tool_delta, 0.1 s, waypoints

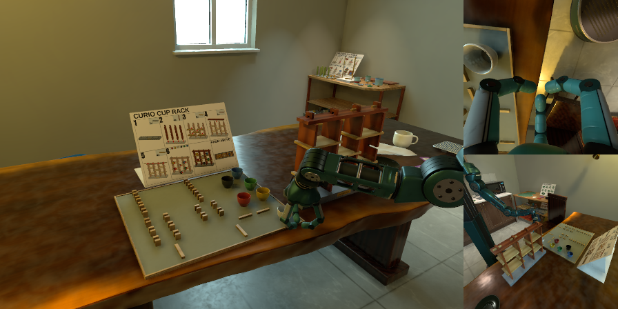R 202 547 754, 0 100 0, 7 0 -100, 17, tips 0 -17 136, 14 8 136, -14 8 137. Base. Camera 605, 1 39 92, 100 -2 0

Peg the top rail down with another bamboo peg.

R496498502500501500501t500500500i500500500m500500500 B541500489
